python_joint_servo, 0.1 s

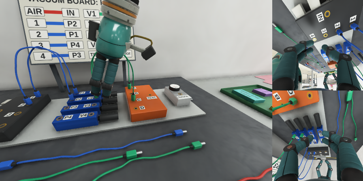R joints 94 34 -78 101 -94 65 86, 420 80 134, 10 33 -94, -99 0 -10, 22, tips 0 -20 145, 12 19 146, -12 19 147. L joints 104 97 -116 106 -56 57 -3, 388 376 117, 1 -33 -94, 96 -25 9, 22, tips 0 20 145, 12 -18 146, -12 -19 146. Torso joints 483. Base. Head 0 29. Camera 199 0 246, 88 0 -48, 0 -100 0
right.servo_j([1.647, 0.596, -1.355, 1.763, -1.648, 1.138, 1.508])
right.gripper.move(0.022)
right.move_thumb(0.000, -0.020, 0.145)
right.move_index(0.012, 0.019, 0.146)
right.move_middle(-0.012, 0.019, 0.147)
left.servo_j([1.816, 1.687, -2.024, 1.849, -0.986, 0.993, -0.055])
left.gripper.move(0.022)
left.move_thumb(0.000, 0.020, 0.145)
left.move_index(0.012, -0.018, 0.146)
left.move_middle(-0.012, -0.019, 0.146)
torso.move(0.483)
base.move(0.000, 0.000, 0.000)
head.move(0.001, 0.500)

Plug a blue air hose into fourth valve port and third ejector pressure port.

right.servo_j([1.680, 0.602, -1.363, 1.736, -1.532, 1.256, 1.355])
right.move_middle(-0.012, 0.019, 0.146)
left.servo_j([1.879, 1.654, -2.036, 2.000, -1.182, 1.010, 0.216])
left.gripper.move(0.021)
left.move_middle(-0.012, -0.020, 0.146)
